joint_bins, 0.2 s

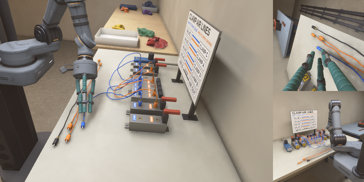R joints -47 77 26 139 -126 41 -1, 425 -216 873, 13 -68 -72, -92 19 -34, 28. Torso joints 683. Base. Camera 603 -795 1362, 3 84 -54, 100 2 10

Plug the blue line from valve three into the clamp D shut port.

129 130 130 126 124 127 130 56 128 128 128 128
